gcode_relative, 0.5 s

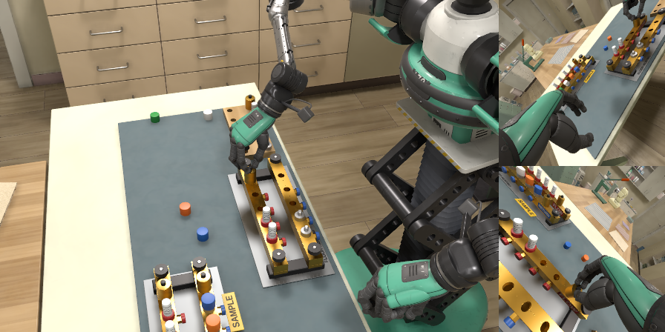R 485 -77 105, 0 -1 -100, 99 14 -1, 7, tips 15 36 124, 24 58 125, 6 58 125, -10 40 66, -22 39 60. L 418 419 169, 0 -1 -100, -85 53 0, 42, tips 15 -18 124, 24 -75 126, 6 -75 125, -9 -40 66, -21 -39 60. Base. Camera 822 857 945, -26 -72 -65, -94 34 0

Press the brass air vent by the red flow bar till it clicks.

T1 G91 G1 X0.1 Y-0.2 Z3.5 A0.0 B0.0 C0.0 S8.7
T1 M100 (thumb) -1.1 -5.1 2.4
T1 M100 (index) 1.1 2.8 1.4
T1 M100 (middle) 0.1 2.1 1.8
T1 M100 (ring) 0.0 0.0 1.1
T1 M100 (little) 0.0 -0.2 0.7
T2 G91 G1 X0.0 Y0.0 Z0.0 A0.0 B0.0 C0.0 S41.4
